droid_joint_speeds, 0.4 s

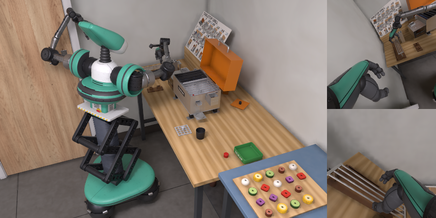R joints 86 11 -61 58 72 -68 -14, 658 32 151, 0 0 -100, 59 81 0, 64, tips 15 8 125, 24 86 126, 7 86 125, -10 40 66, -21 39 59. L joints 134 99 -67 121 113 -104 11, 305 367 402, 0 0 -100, -94 34 0, 35, tips 15 -22 124, 24 -72 126, 6 -72 125, -10 -41 66, -22 -39 60. Torso joints 204. Base. Camera -1128 -1292 1265, 66 48 -58, 57 -82 -4

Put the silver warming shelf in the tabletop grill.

[-0.07, -0.05, -0.01, -0.12, -0.02, 0.09, -0.09, 0.34, 0.000, 0.000, 0.000, 0.000, 0.000, 0.000, 0.000, 0.000, 0.000, 0.000, 0.000, 0.000, 0.000, 0.000, 0.000, 0.00, 0.00, 0.00, 0.00, 0.00, 0.00, 0.00, 0.63, 0.000, 0.000, 0.000, 0.000, 0.000, 0.000, 0.000, 0.000, 0.000, 0.000, 0.000, 0.000, 0.000, 0.000, 0.000, 0.000, 0.000, 0.000, 0.000]
